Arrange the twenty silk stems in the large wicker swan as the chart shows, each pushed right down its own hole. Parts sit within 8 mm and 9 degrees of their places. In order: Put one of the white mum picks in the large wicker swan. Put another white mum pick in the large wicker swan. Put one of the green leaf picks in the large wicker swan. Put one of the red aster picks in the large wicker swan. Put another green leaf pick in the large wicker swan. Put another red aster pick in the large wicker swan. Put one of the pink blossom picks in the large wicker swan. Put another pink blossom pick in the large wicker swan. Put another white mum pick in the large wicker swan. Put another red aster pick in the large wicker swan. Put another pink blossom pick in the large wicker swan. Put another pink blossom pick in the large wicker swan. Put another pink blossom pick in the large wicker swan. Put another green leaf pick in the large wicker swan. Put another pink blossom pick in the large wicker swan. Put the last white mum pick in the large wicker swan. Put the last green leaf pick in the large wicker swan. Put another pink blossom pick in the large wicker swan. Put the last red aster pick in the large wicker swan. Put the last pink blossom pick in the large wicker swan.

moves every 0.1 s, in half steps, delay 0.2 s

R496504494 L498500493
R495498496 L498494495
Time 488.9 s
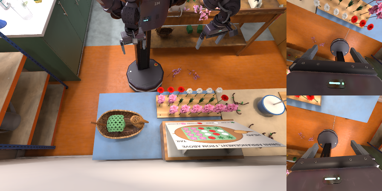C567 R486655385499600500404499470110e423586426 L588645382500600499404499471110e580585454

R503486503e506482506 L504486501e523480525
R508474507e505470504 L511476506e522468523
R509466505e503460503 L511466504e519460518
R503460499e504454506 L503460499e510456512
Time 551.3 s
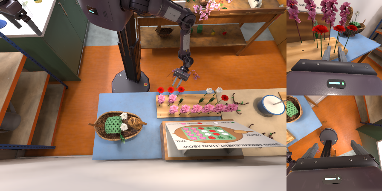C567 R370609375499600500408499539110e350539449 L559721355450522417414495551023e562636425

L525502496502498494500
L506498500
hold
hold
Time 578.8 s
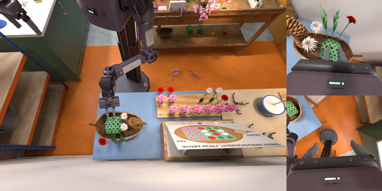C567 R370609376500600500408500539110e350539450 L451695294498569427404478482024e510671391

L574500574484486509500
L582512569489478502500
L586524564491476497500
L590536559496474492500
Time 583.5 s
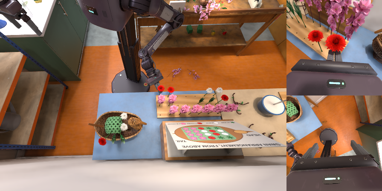C567 R370609375499600500408499539110e350539449 L530713342544557431416497445002e550646438

hold
L477490488503508503500
L452480473504516508500
L431472461505524510500
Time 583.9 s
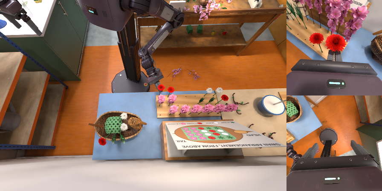C567 R370609375499600500408499539110e350539449 L530711342543558431416498446002e550646439

L418468455507530511500e520496460
L413466451509530511500e516502453
L412466448507528509500e507512454
L414468449507526509500e494520456
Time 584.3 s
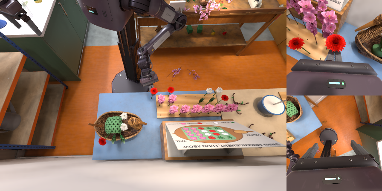C567 R370609375499600500408499539110e350539449 L514705332525563427408493462002e553645433

L414466449506522508500e485530457
L414466449504520506500e471540454
L413466451504518506500e461546453
L413464453504514506500
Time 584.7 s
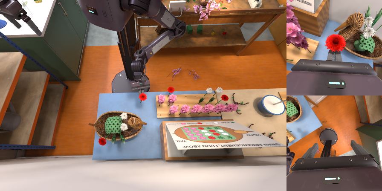C567 R370609375499600500408499539110e350539449 L495698320509568427403489479002e552650423

L414464455502512505500
L416462454503512503500
L420462449503510503500
L430460440502508501500
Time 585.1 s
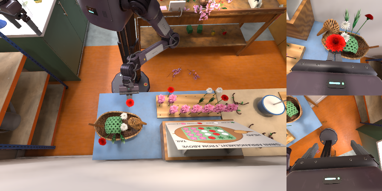C567 R370609375499600500408499539110e350539449 L476691309499570429402487489002e543660410

L439462432500508500500
L453466429501508498500
L467472429501506496500
L480478442499504496500
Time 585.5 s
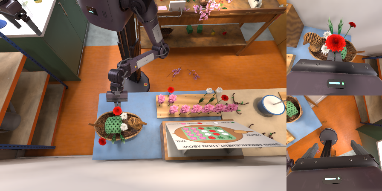C567 R370609375499600500408499539110e350539449 L461683295494571430401487495002e527667396

L490486463499504497500
L498492482
L501496496
hold
